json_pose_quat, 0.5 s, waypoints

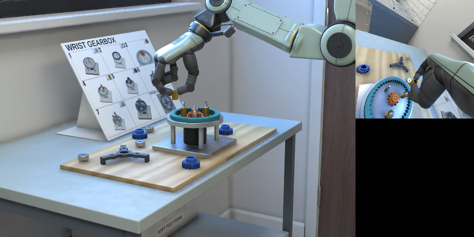R 527 149 146, 4 5 -100, 56 83 7, 3, tips 22 39 128, 24 68 131, 8 53 76, -13 50 68. Camera -422 1288 451, 62 -75 -24, -78 -63 -2
{"arm": {"position": [0.527, 0.149, 0.146], "rotation": [0.013, 0.294, 0.955, 0.031], "gripper": 0.003, "thumb": [0.022, 0.039, 0.128], "index": [0.024, 0.068, 0.131], "middle": [0.008, 0.053, 0.076], "ring": [-0.013, 0.050, 0.068]}}

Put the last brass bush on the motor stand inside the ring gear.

{"arm": {"position": [0.462, 0.149, 0.144], "rotation": [0.009, 0.300, 0.954, 0.028], "gripper": 0.000, "thumb": [0.023, 0.044, 0.126], "index": [0.025, 0.062, 0.128], "ring": [-0.014, 0.051, 0.067]}}
